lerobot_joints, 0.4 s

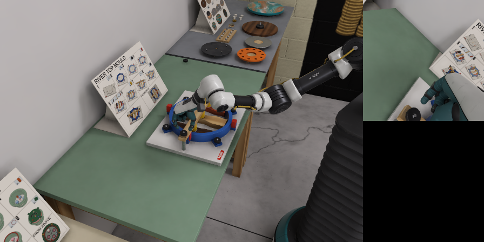R joints 39 33 74 2 -87 42, 541 -558 141, -1 1 -100, 55 -83 -1, 22, tips 15 21 124, 15 73 125, 7 43 74, -10 40 64, -21 39 59. Torso joints 371. Base. Camera 1229 200 970, -53 -59 -61, -74 67 -1
{"j1.pos": 38.5, "j2.pos": 33.0, "j3.pos": 73.9, "j4.pos": 2.1, "j5.pos": -86.8, "j6.pos": 42.3, "grip.pos": 23, "thumb_x.pos": 14.6, "thumb_y.pos": 20.8, "thumb_z.pos": 123.9, "index_x.pos": 15.3, "index_y.pos": 72.6, "index_z.pos": 125.5, "middle_x.pos": 6.7, "middle_y.pos": 43.5, "middle_z.pos": 73.6, "ring_x.pos": -9.9, "ring_y.pos": 40.2, "ring_z.pos": 63.9, "little_x.pos": -21.2, "little_y.pos": 39.0, "little_z.pos": 58.8, "t1.pos": 371.2, "forward.pos": 0.0, "left.pos": 0.0, "turn_left.pos": 0.0}

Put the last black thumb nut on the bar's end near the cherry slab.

{"j1.pos": 38.4, "j2.pos": 33.2, "j3.pos": 73.7, "j4.pos": 2.4, "j5.pos": -86.5, "j6.pos": 42.3, "grip.pos": 24, "thumb_x.pos": 14.1, "thumb_y.pos": 20.9, "thumb_z.pos": 124.0, "index_x.pos": 15.6, "index_y.pos": 73.3, "index_z.pos": 125.4, "middle_x.pos": 6.7, "middle_y.pos": 43.5, "middle_z.pos": 73.8, "ring_x.pos": -9.9, "ring_y.pos": 40.2, "ring_z.pos": 65.9, "little_x.pos": -20.9, "little_y.pos": 39.1, "little_z.pos": 59.0, "t1.pos": 371.2, "forward.pos": -1.5, "left.pos": -6.9, "turn_left.pos": -0.5}
